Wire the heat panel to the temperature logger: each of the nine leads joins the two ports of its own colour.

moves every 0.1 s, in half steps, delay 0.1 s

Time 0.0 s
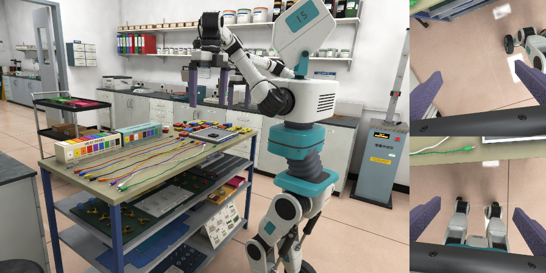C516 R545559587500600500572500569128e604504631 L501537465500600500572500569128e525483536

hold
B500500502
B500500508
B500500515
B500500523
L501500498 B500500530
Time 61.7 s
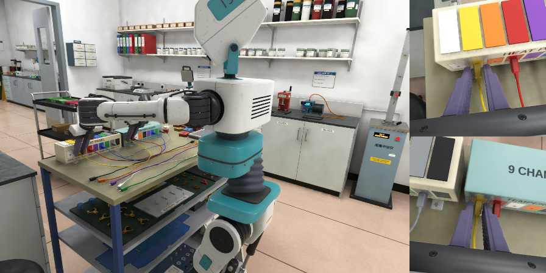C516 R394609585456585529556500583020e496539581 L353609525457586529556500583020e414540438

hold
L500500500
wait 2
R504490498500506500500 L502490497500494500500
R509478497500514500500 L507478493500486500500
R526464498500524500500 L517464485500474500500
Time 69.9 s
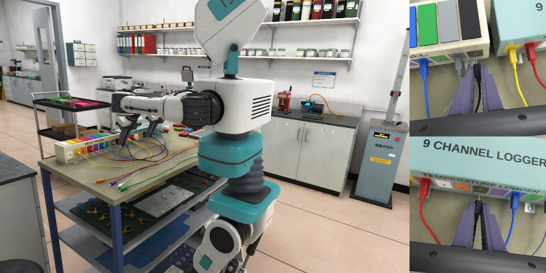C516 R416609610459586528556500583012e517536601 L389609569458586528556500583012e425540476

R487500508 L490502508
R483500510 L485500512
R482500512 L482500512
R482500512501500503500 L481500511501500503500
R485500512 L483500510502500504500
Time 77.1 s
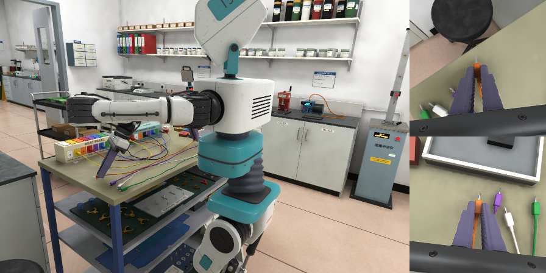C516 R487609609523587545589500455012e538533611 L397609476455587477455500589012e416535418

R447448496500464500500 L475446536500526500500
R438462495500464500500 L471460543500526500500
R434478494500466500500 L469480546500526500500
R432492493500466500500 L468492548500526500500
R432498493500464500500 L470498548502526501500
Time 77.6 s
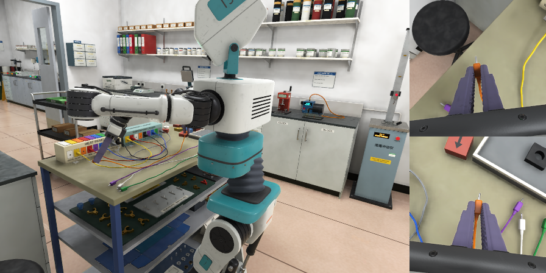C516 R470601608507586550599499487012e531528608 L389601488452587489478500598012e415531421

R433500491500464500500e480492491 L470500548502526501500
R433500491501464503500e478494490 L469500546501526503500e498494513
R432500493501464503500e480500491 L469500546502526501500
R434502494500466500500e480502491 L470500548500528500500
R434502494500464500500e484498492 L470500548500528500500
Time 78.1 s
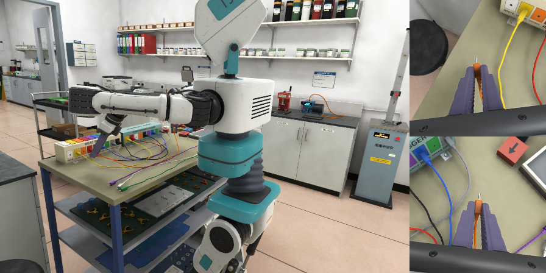C516 R452601606490586549598499521012e525528605 L381600501450587502504500600012e415530425

R435500492499464502500 L470500548502526501500
R433498491499464502500 L470498548502526501500
R432498493502466501500 L469498546500526500500
R432500493502466501500 L469500546500526500500
R433502491499464502500 L470502548502526501500
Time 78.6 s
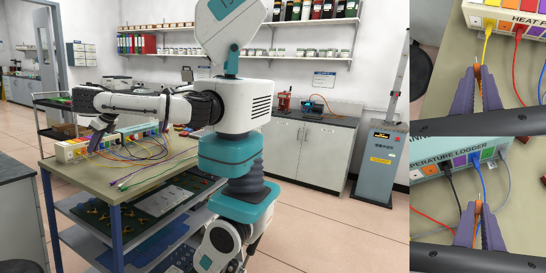C516 R433601604474586543585499553012e519529602 L372600514452587514529500596012e414531431

R433502491499464502500 L470500548502526501500
R433500496501464503500 L469500546502526501500
R437508496502464501500e483506489 L468510544502526501500
R446520497500468500500 L473520540500524500500
R460530499500474500500 L478530529499518502500
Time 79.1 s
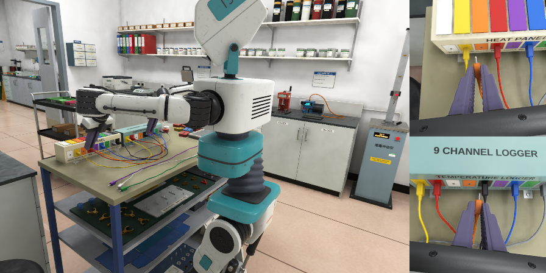C516 R416603603461586532563500578012e514532599 L364603526457587526551500586012e414534437

R473536501499482502500 L485534519501512503500
R484528502 L492530509502506501500
R494516501502498501500 L496518502500502500500
R500508500 L500508500
hold
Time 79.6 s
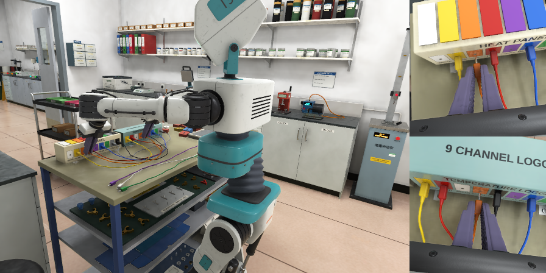C516 R412609603458586529556500583012e512536598 L362609529458586528556500583012e414537440

hold
hold
R498500503 L497500501
R494500506 L493502503
R488500507 L487502508
R486500510 L483500510
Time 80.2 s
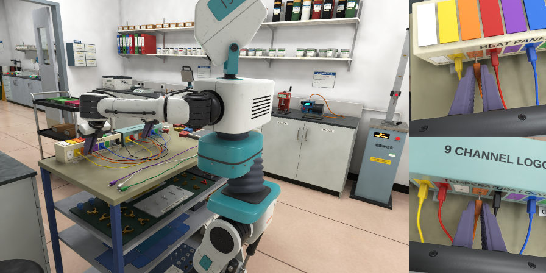C516 R410609604458586529556500583012e511536597 L360610530458586528556500583012e414538441

R482500512 L482500512
R481500514 L482500512502500501500
R485500512502500504500 L485500512
R487500508 L486500510502500504500
R490500508504500505500 L490500508504500505500
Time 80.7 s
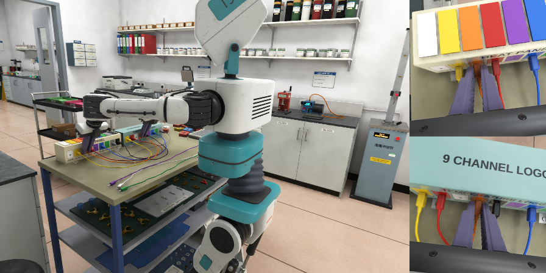C516 R408609605458586529556500583012e509538595 L358609532458586528556500583012e414538445

L490500508506500506500
R490500508503500507500
hold
hold
R495500504502500501510 L495500504502500501510
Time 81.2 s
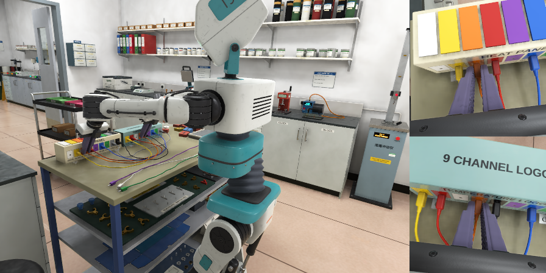C516 R408610605456585529556500583012e510538596 L358610532457586529556500583012e414539444

R499500502500500500508 L500498500502500501508
R500500500
hold
L503500499500500500500
hold
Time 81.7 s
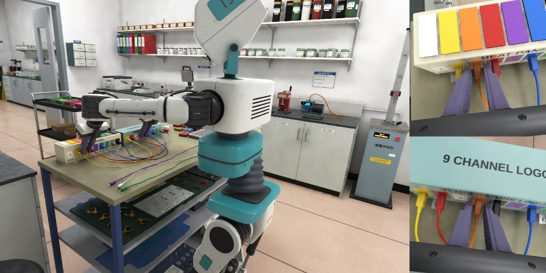C516 R408609605456585529556500583020e510538596 L358609532457585529556500583020e414538443

L500502500
R500500500
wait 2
R504490498500506500500 L504488498500494500500
R509476497500512500500e497478498 L507476493500486500500e499494502
R523464494500522500500e497482501 L516464484500476500500e499474497
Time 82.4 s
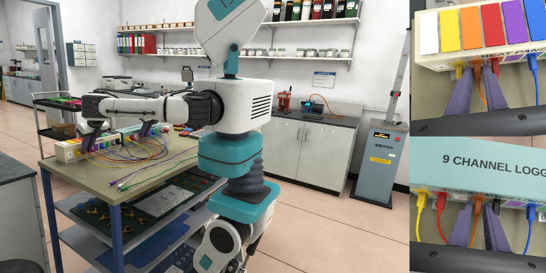C516 R409607605458585531560500580020e510535596 L359607531456585527552500586020e414537443

R540460491500530500497e507468504 L530460474500468500505
R561472493498532499500 L541470460500464500500
R574484494498532499500 L548486450498462499500
R576494498499534497500 L548494450498462499500
R575500503499534497500 L545500451499462497500
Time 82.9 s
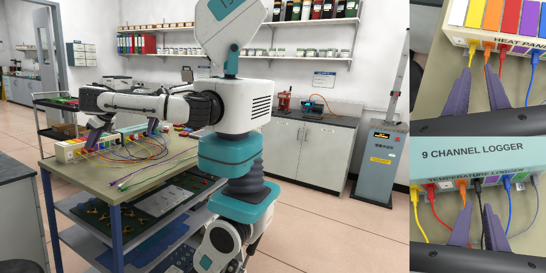C516 R425600603469585542581500559017e516529600 L370600520449585511521500598025e414531439

R573502503498534499500 L541502453501462498500
R572502505498534499500e521490512 L540500455500462500500
R569500508499534497500 L540500455498462499500
R568500507499534497500 L540500455499464497500
R569502505498532499500 L539502456499464497500
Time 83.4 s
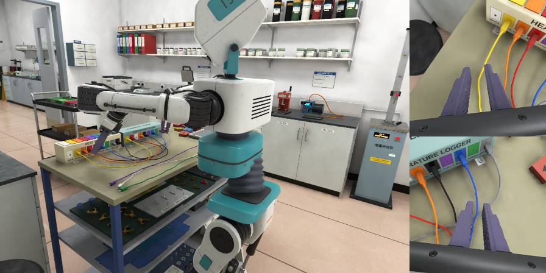C516 R445601605484586549595500530017e522528604 L381600507449586493485499599025e414531438

R569500505500532500500 L537502455498462499500
R569500508500534500500 L539502456498462499500
R568502507499534497500 L540500455501462498500e501496503
R569502505499534497500 L540500455500464500500
R570500507498534499500 L539500456498464499500
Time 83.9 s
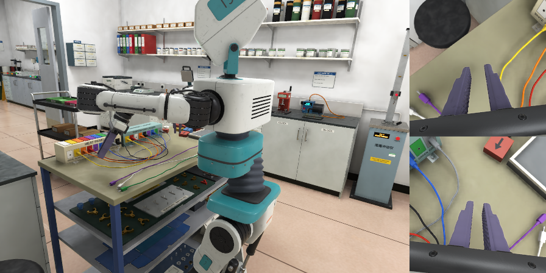C516 R464601606501586551600500498017e529528607 L392600495455586476451499587025e414531437

R570504507498534499500e528498512 L539504456499462497500e502486497
R569508505498534499500 L539508456501462498500e503472499
R569512505500532500500 L540514455500462500500e502478497
R568520507500532500500 L540520455500464500500e502484497
R568526507498534499500 L540524455499464497500e502490494
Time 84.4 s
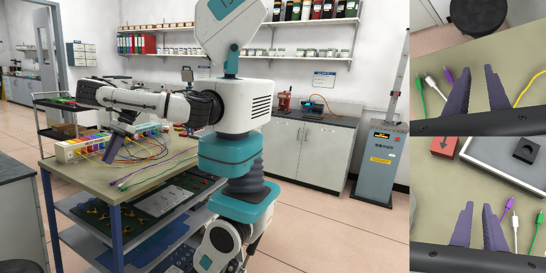C516 R484603608516586548594501467017e538530610 L403604482467586462424499565025e414526436

R567526504498534499500 L538526458499462497500e500502490
R562524505498532499500 L536526461500462500500
R553522504500530500500 L531522465500466500500
R538516501500524500500 L521516476501474498500
R521510502500516500500 L513510487501482498500
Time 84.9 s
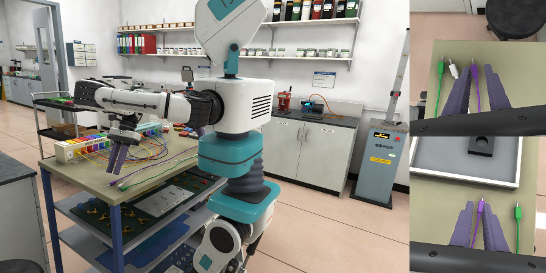C516 R499610609529587541581500441017e546533613 L412610472481587454407500537025e414528432

R509504501500508500500 L506504494500490500500
hold
hold
hold
R499504502 L497508498500504500500
R499512504500502500500 L495516497
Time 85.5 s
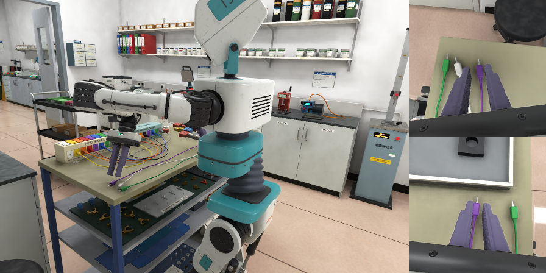C516 R500610609530587539579501438017e546534613 L412610471483587453406500533025e414529432

R501520503 L497526498500504500500
R499524502 L498534499
R499520502 L500530500
R499512502 L500520500
R495506504
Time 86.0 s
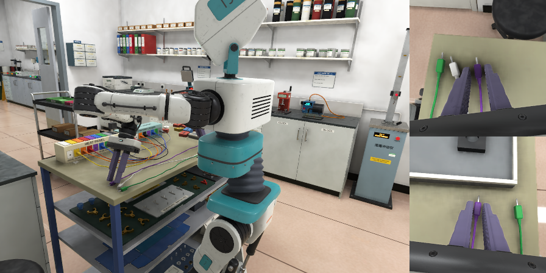C516 R500615610531587539578500437017e545536612 L412618471482587453406500535025e414533433

R492504504 L500504500
R493510503
R496516502
R500512500
hold
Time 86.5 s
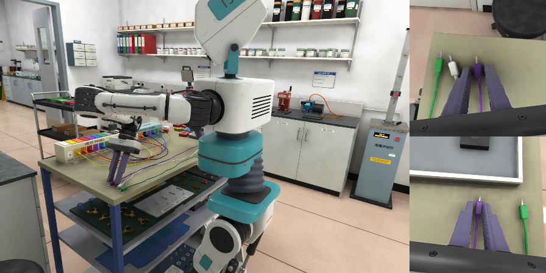C516 R499617611531587539578501437016e544537612 L412618471482587453406500535025e414533433

R501508498498500499484 L500504500500500500475
hold
hold
hold
hold
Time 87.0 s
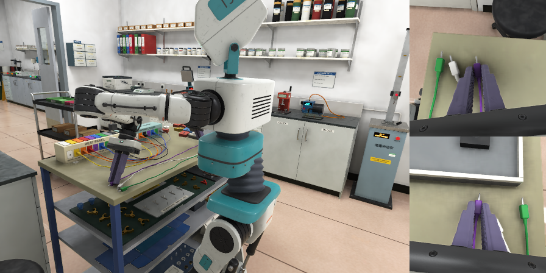C516 R499618611531587539578500438012e544537612 L412618471482587453406500535012e414533433

hold
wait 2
R500492500500494500500 L498492499500506500500
R497478501500486500500 L497478501500514500500
R489456502500478500500 L493456510500524500500
R479444503500472500500 L489444519500532500500
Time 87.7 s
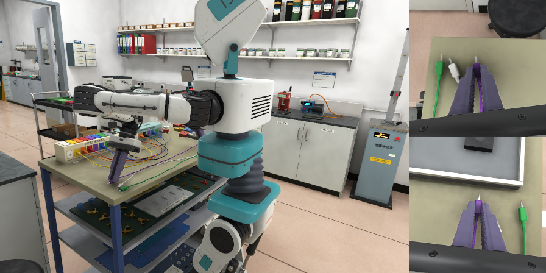C516 R498613611527587542584500446012e546535613 L411613472477587456411500545012e414530432

R466442504500468500500e495464497 L480442533500536500500
R454448503501468498500e488470497 L474446543500536500500
R446462502501468498500e477480494 L471462550500536500500
R440480503500466500500 L469480556499536502500
R437492503500466500500 L468492558499536502500
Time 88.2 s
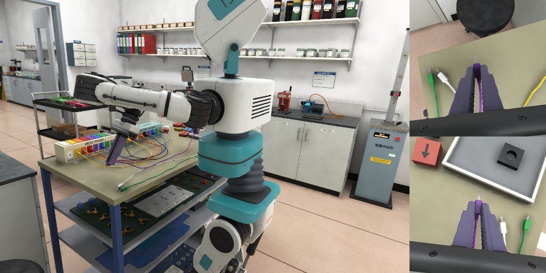C516 R485601612513586548597499474012e542528612 L404601484464587466431500573012e415523436

R437498503500466500500 L466498557500536500500
R439500505499466502500 L467500555503538499500
R439500505501466503500 L470502555502538501500
R440500503502468501500 L469500556500536500500
R438500502500468500500e483494493 L467500555500536500500e503492514
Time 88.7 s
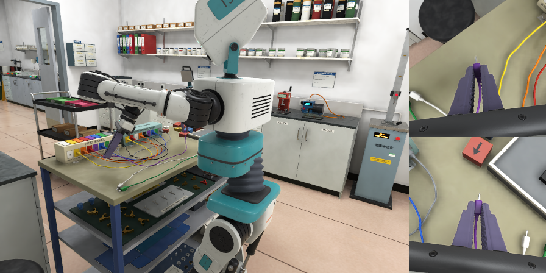C516 R468600613497586550600500506012e537528610 L396600500454587480461500592012e415523441

R438500502499466502500e489494495 L467500555502536501500
R440498503499466502500e491496496 L469498556502536501500
R440500503500466500500 L469498556500536500500
R440502503500468500500 L467500555500538500500
R440502503502468501500 L467502555502538501500
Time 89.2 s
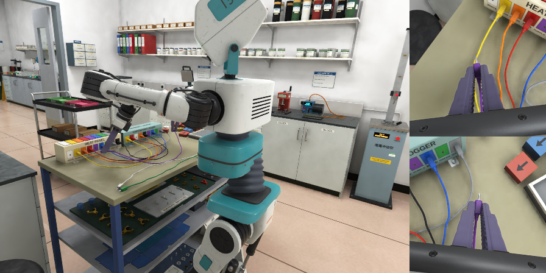C516 R451601614482587546593499538012e532528608 L387600515450587497495501600012e415522445

R440500503501466503500 L469500556502536501500
R440498503499466502500 L469500556502536501500
R438500502500466500500 L469500556500536500500
R438502502500466500500 L467500555500536500500
R439502505500468500500e480504491 L469502556502538501500
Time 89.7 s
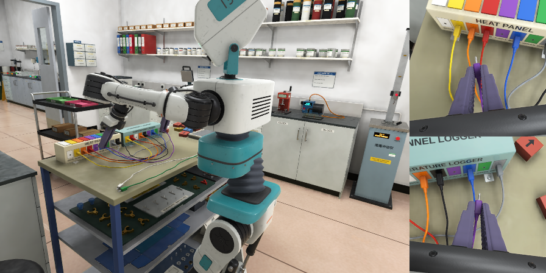C516 R434601615468587538576499565012e527530607 L378601531452587515530500595012e415525448

R443508505501468503500e481506492 L470510552502538501500
R449518504501468503500e483514493 L473518544502534501500
R462532506500476500500 L478530533500526500500
R475536505500484500500 L484534523500518500500
R488528504 L492530512
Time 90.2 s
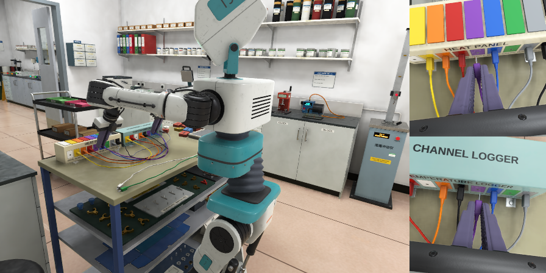C516 R421607616459587529557500582012e522534604 L371607542458587528555500583012e415530452

R496516502 L498518503
R500508500 L500508500
R500502500500498500500
R500500500
hold
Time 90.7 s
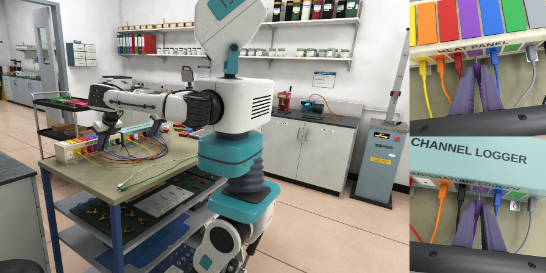C516 R421609616459587528556500583012e522536604 L371609543458586528556500583012e415532453

R500500500
R496500502 L496500502
R493500503 L492500504
R488500507 L490500508
R484500509 L486500510
R482500512501500503500 L482500512502502501500
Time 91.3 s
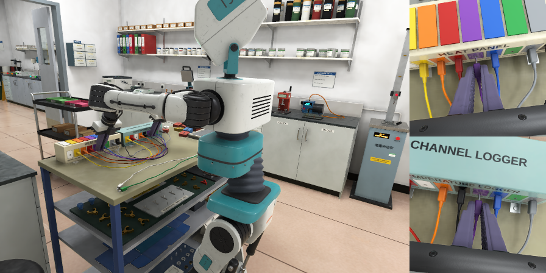C516 R419609617459587528556500583012e520536603 L369609544459587528556500583012e416533455

R482500512 L481500511
R484500509 L483500510501500503500
R487500508503500502500 L487500508502498504500
R489500505504500505500 L488500507504500505500
R489500505503500507500 L488500507506500506500
